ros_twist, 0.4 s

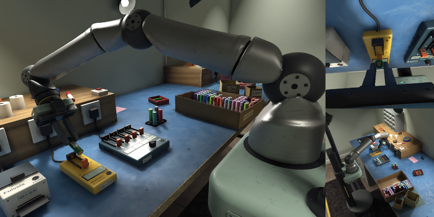R 544 250 859, -65 0 -76, 0 -100 0, 17. Base. Camera -14 504 1134, 59 -74 -33, -78 -62 -3

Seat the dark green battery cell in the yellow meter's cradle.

twist: {linear: {x: -0.022, y: 0.002, z: -0.056}, angular: {x: -0.01, y: 0.05, z: 0.00}}
gripper: {position: 0.007}
cmd_vel: {linear: {x: 0.000, y: 0.000}, angular: {z: 0.000}}
